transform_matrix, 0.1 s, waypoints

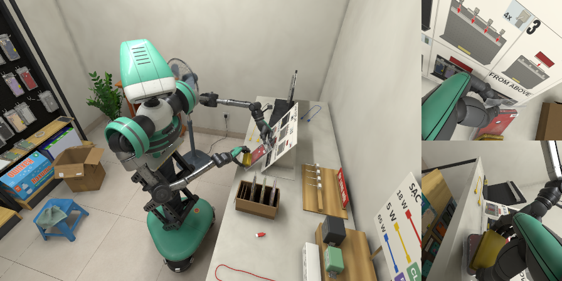R 425 229 915, 62 40 -68, -20 91 35, 71, tips 15 3 124, 21 89 125, 4 90 125, -12 90 121, -27 85 109. L 514 317 1006, 20 -84 -51, -61 -51 60, 0, tips 16 -41 123, 25 -53 125, 9 -53 124, -10 -43 56, -22 -42 51. Base. Camera 720 -670 1828, -39 67 -63, 88 47 -5
right matrix: -0.761 -0.200 0.616 0.425 0.081 0.914 0.397 0.229 -0.643 0.352 -0.680 0.915; gripper: 0.071; thumb: 0.015 0.003 0.124; index: 0.021 0.089 0.125; middle: 0.004 0.090 0.125; ring: -0.012 0.090 0.121; little: -0.027 0.085 0.109
left matrix: 0.765 -0.614 0.195 0.514 -0.198 -0.512 -0.836 0.317 0.613 0.601 -0.513 1.006; gripper: 0.000; thumb: 0.016 -0.041 0.123; index: 0.025 -0.053 0.125; middle: 0.009 -0.053 0.124; ring: -0.010 -0.043 0.056; little: -0.022 -0.042 0.051
base: 0.000 0.000 0.000

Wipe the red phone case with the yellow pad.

right matrix: -0.763 -0.200 0.615 0.453 0.080 0.915 0.396 0.246 -0.642 0.351 -0.682 0.950; gripper: 0.056; thumb: 0.016 0.018 0.124; index: 0.021 0.080 0.125; middle: 0.004 0.085 0.125; ring: -0.012 0.087 0.122
left matrix: 0.766 -0.613 0.195 0.515 -0.197 -0.512 -0.836 0.317 0.612 0.602 -0.513 1.006; thumb: 0.020 -0.062 0.114; index: 0.021 -0.042 0.120; middle: 0.005 -0.041 0.118; ring: -0.010 -0.043 0.055; little: -0.021 -0.041 0.052
base: 0.000 0.000 -0.001
